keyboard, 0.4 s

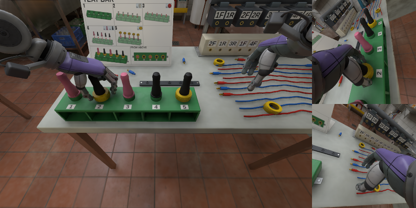R 271 221 282, -1 100 0, 34 0 94, 59, tips 15 10 124, 24 84 126, 6 84 125, -10 40 66. L -177 280 280, 0 100 0, -87 0 -49, 56, tips 15 -11 125, 23 -82 125, 6 -82 125, -10 -40 66. Base. Head 0 50. Camera 1168, 0 77 64, 100 0 0

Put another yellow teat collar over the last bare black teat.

R> d87 f29 q17
